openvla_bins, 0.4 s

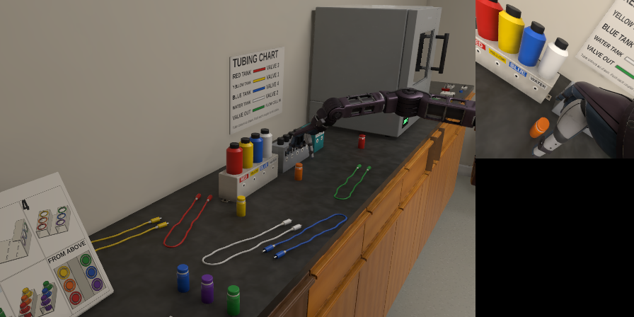R 221 -17 1634, -12 97 19, -83 -20 52, 60, tips 12 -11 103, 13 86 105, 5 37 62, -9 34 56, -18 33 50. Base. Camera 653, 1 -94 -35

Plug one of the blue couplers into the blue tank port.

130 138 99 116 131 137 108 128 144 129 127 116 129 128 128 128 128 128 128 128 128 128 128 128 128
